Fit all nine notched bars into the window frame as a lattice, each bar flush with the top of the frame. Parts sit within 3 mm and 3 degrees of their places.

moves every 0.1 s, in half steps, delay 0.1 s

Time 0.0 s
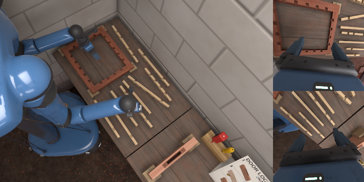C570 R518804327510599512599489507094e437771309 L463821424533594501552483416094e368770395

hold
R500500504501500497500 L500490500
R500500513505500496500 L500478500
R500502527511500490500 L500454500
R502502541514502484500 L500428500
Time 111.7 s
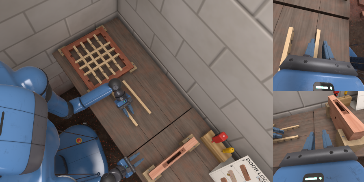C570 R535834270575537555559500419028e414817215 L521853334542571443420500440028e426828333

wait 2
L500508500
L499518503
L500528504
L500532504502498499500
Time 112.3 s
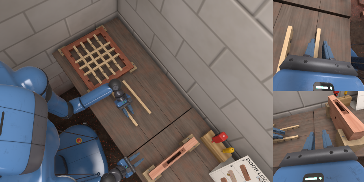C570 R535834270575537555559500419028e414817215 L521855335542570443420500440028e426828332

L499532503
L501528502
L500522500
L500516500
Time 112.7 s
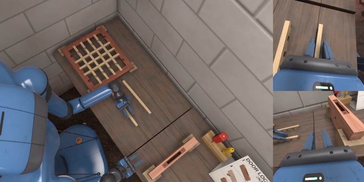C570 R535834270575537555559500419028e414817215 L521862335543571444420500440028e425828332

L500512500
L500506500
L500502500
hold
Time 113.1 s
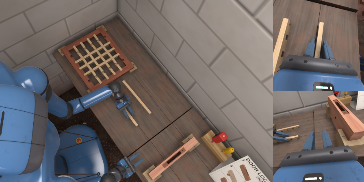C570 R535834270575537555559500419028e414817215 L521864335543571444420500440028e425828332

L500500500500500500472
hold
hold
hold
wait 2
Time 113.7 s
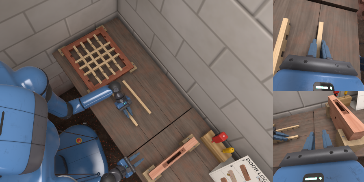C570 R535834270575537555559500419028e414817215 L521864335543571444420500440016e425828332

hold
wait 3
L500486500
L498470501
L499444503500498500500
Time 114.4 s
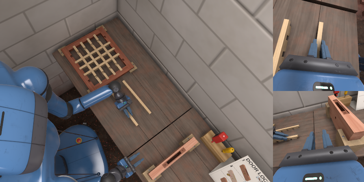C570 R535834270575537555559500419028e414817215 L521862335543571444420500440015e425828332

L498426510500494500500
L490438534500484500500
L483464557498472501500
L481486570498464501500
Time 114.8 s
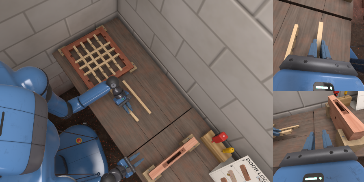C570 R535834270575537555559500419028e414817215 L519850340548571448426500432015e425828332

L482496571500462500500
L482500571502464499500
L482500571501464502500
L480500572501462502500
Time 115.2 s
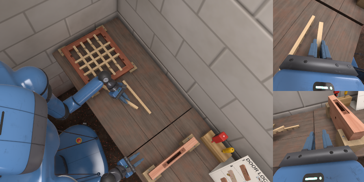C570 R535834270575537555559500419028e414817215 L515849356560571463448500415015e420828330

L480500572500462500500
L480500572500464500500
L478500573502464499500
L478500573503462501500
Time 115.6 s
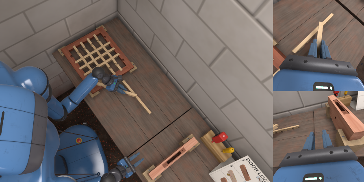C570 R535834270575537555559500419028e414817215 L511849372568571481474500404015e417829329

L478500573501462502500
L478500573500464500500
L476500574500464500500
L475498572500462500500
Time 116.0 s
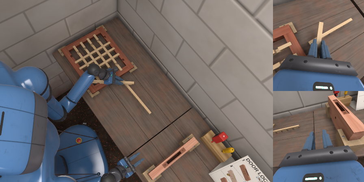C570 R535834270575537555559500419028e414817215 L506849389571571501502500400015e416829328

L475498572500462500500
L475500572501462502500
L475500572501462502500
L475498572502464499500
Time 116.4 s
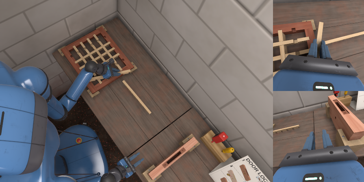C570 R535834270575537555559500419028e414817215 L500849405567571521530500405015e417829329

L473500573502464499500
L474502566501466502500
L477504558501470502500
L485520538500478500500
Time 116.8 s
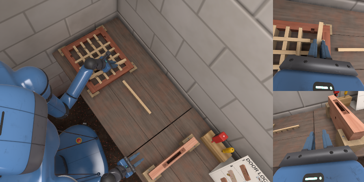C570 R535834270575537555559500419028e414817215 L495849420560571538554500416015e419828332

L492536520500488500500
L496534506
L498522501
hold
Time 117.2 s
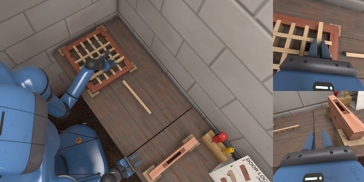C570 R535834270575537555559500419028e414817215 L493855424556571543560500420015e419828332

L500502500
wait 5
L502500499
L501504497
L499508498
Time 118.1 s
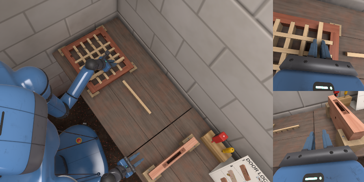C570 R535834270575537555559500419028e414817215 L493856424556571543560500420015e419828332

L499510498
L500510500
L500510500
L500510500
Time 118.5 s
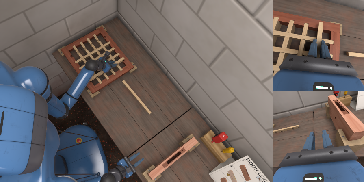C570 R535834270575537555559500419028e414817215 L493858424556571543560500420015e419828332

L499510498
L499508498
L500508500
L500510500
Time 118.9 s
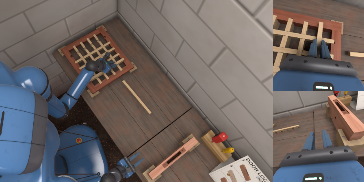C570 R535834270575537555559500419028e414817215 L493861424556571543560500420015e418828331

L500510500
L500512500
L500510500
L500506500
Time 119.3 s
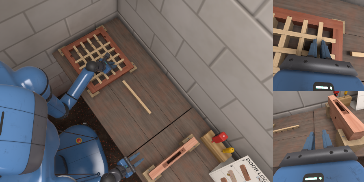C570 R535834270575537555559500419028e414817215 L493863424556571542560500420015e418828331

hold
hold
L500500500500500500513
hold
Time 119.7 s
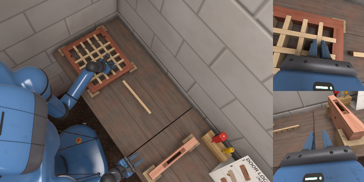C570 R535834270575537555559500419028e414817215 L493864424556571543560500420015e418828331

hold
hold
hold
hold
L500488500
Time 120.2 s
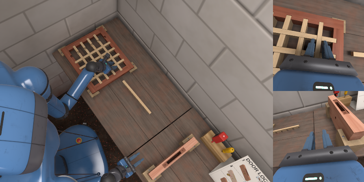C570 R535834270575537555559500419028e414817215 L493864424556571543560500420028e418828331

L501470497500502500500
L505446493500506500500
L514432482500512500500
L529452464500522500500
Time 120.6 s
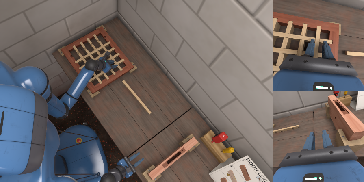C570 R535834270575537555559500419028e414817215 L494855423558571541558500418028e419828332

L542482448500532500500
L546498444500538500500
L545500442500538500500
L543500443498538501500
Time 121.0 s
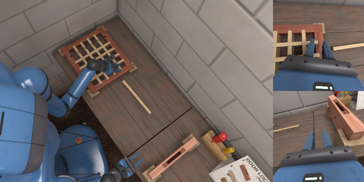C570 R535834270575537555559500419028e414817215 L503851412566571526536501407028e420828333

L543500443498538501500
L543500441499538498500
L543498441499538498500
L543498441500538500500
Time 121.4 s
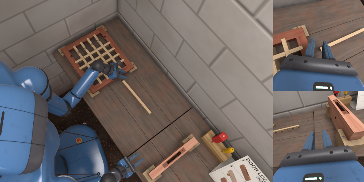C570 R535834270575537555559500419028e414817215 L512851399570571506508500400028e422828335

L543500441500538500500
L541500442500538500500
L541500442500538500500
L541498442500536500500
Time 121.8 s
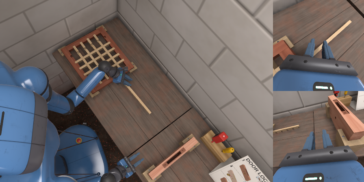C570 R535834270575537555559500419028e414817215 L522851386569571486479500402028e426827338

L538500441498536501500
L538498441497538499500
L539498443500538500500
L539500443500538500500
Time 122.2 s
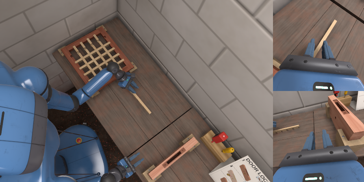C570 R535834270575537555559500419028e414817215 L530851373562571466452500412028e433826342

L537500444500536500500
L534498448500534500500
L531498454500532500500
L524498464500526500500
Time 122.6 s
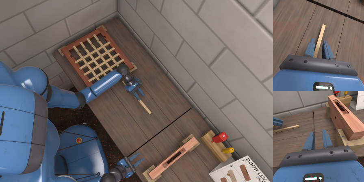C570 R535834270575537555559500419028e414817215 L539851361551571451431500428028e442823345

L517500472500518500500
L511506481500510500500
L505510491500506500500
L501508497
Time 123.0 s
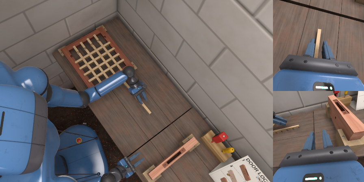C570 R535834270575537555559500419028e414817215 L542852355544571445422500437028e448821347

hold
hold
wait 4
L500512500
L500526500
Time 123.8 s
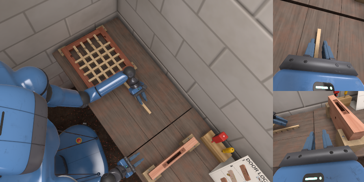C570 R535834270575537555559500419028e414817215 L542853355544571445422500438028e448820347

L500536500500498500500
L498538501
L498534501
L500526500
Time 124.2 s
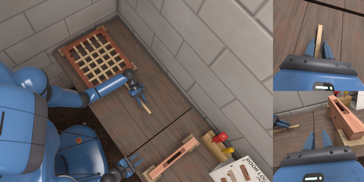C570 R535834270575537555559500419028e414817215 L542861355544571445422500437028e448821346

L500516500
L500508500
L500504500
hold
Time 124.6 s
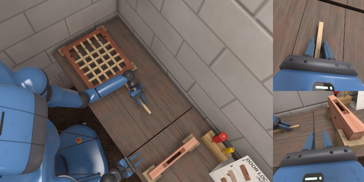C570 R535834270575537555559500419028e414817215 L542864355544571445422500437028e448821346

hold
L500498500500500500472
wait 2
L500500500
hold
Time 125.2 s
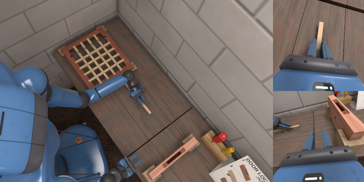C570 R535834270575537555559500419028e414817215 L542864355544571445422500437016e448821346

hold
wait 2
L500488500
L500472500
L499446503
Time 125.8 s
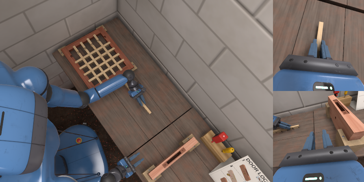C570 R535834270575537555559500419028e414817215 L542864355544571445422500437015e448821346

L491430509500496500500
L475440535498486501500
L455460562497476499500
L445480578499470498500
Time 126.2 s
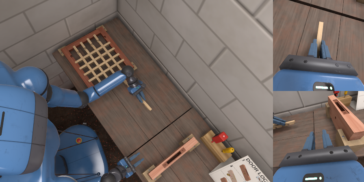C570 R535834270575537555559500419028e414817215 L540851359547571448426500433015e446821347

L441494584500468500500
L440500587501466502500
L439500585501466502500
L439502585500466500500
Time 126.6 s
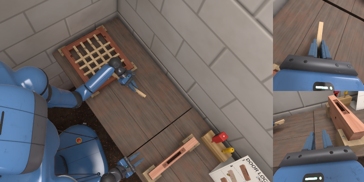C570 R535834270575537555559500419028e414817215 L527848377558571460444500417015e436824347

L439500585500466500500
L439500585500466500500
L439500585501466502500
L438500588501466502500
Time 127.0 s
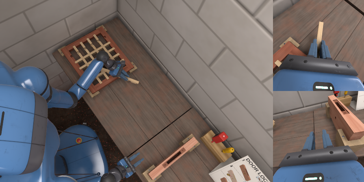C570 R535834270575537555559500419028e414817215 L513849396567571476467499406015e429826347

L438500588500466500500
L438500586500466500500
L438500586503466501500
L436500587503466501500
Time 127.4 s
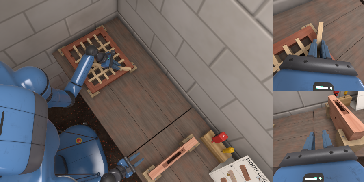C570 R535834270575537555559500419028e414817215 L500849416571571494493499400015e426826348

L436500587501466502500
L436500587500466500500
L436498587500466500500
L435498585501466502500
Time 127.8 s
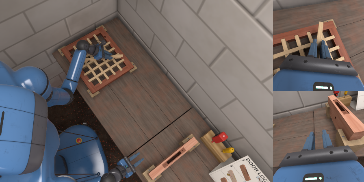C570 R535834270575537555559500419028e414817215 L485849435570571513518500402015e423825352

L435500585501466502500
L433500586500466500500
L435500585500468500500
L440502578501470502500
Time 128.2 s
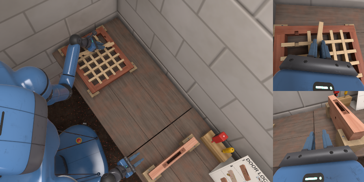C570 R535834270575537555559500419028e414817215 L471849454564571530543499410015e421823359

L449508565501474502500
L467524541500482500500
L485534519500492500500
L495530504
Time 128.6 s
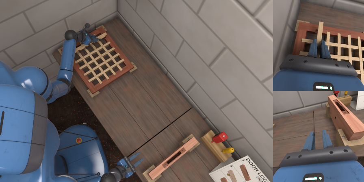C570 R535834270575537555559500419028e414817215 L460851468557571541559499419015e419820365

L500520500501498502500
hold
L501502497500500500500
hold
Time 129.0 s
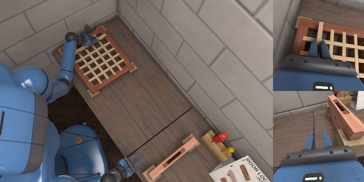C570 R535834270575537555559500419028e414817215 L459856469556571542560500420015e419821365

hold
L500500500
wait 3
L498502501
L497506499
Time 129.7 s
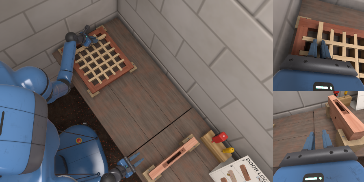C570 R535834270575537555559500419028e414817215 L459857469556571542560500420015e419821365

L499508498
L500510500
L500510500
L500508500
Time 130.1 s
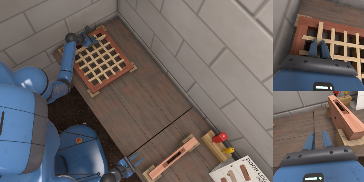C570 R535834270575537555559500419028e414817215 L459859469556571542560500420015e419821364

L500508500
L500508500
L500508500
L500510500
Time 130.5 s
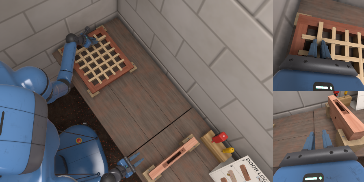C570 R535834270575537555559500419028e414817215 L459861469557571542560500420015e419821364

L500510500
L499512498
L500516500
L501514502
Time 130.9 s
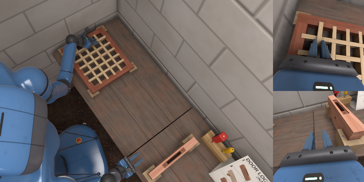C570 R535834270575537555559500419028e414817215 L459863469557571542560500420015e419821364

L500504500
hold
hold
L500500500500500500513
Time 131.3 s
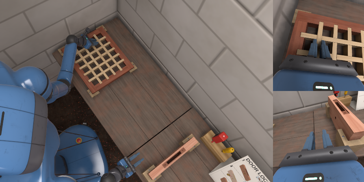C570 R535834270575537555559500419028e414817215 L459864469556571542560500420015e419821364

hold
hold
hold
hold
hold
